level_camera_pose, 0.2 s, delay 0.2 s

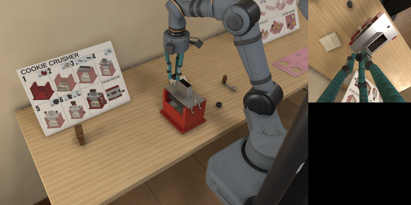R 81 675 922, 1 100 0, 55 0 -84, 26. Base. Camera 872, -1 67 74, 100 1 0
R520669481501600500555500416026 B500500500

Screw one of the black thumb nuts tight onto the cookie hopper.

R520671481500600500556500417016
